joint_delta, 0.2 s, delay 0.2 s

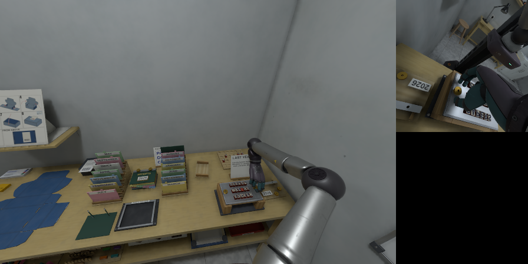R joints 52 66 60 70 131 -108 11, 480 -220 120, 1 0 -100, -100 7 -1, 36, tips 15 21 125, 24 72 125, 6 72 125, -10 40 66, -21 39 60. Torso joints 658. Base. Camera 32 146 785, 84 -6 -54, -7 -100 0

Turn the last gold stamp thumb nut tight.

R506393486728263647079500t500500500m500500500r500500500l500500500 B500500500
